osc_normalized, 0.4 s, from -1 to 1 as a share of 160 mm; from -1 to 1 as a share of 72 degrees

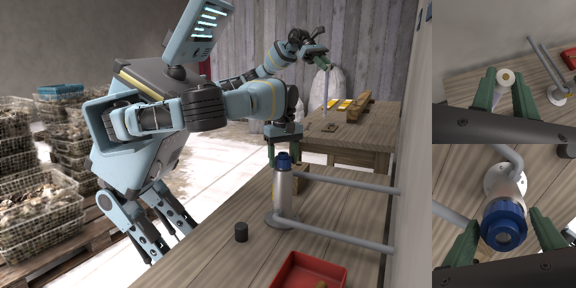R 524 -64 216, 2 0 -100, -81 -58 -1, 65. L 629 331 477, 61 -54 -58, -67 -75 -1, 21. Base. Camera 659 -931 566, -37 88 -31, 93 37 -5

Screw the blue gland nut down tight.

[0.000, 0.000, 0.000, -0.007, 0.004, 0.664, -0.18, 0.000, 0.000, 0.000, 0.000, 0.000, 0.000, 0.71, 0.000, 0.000, 0.000]
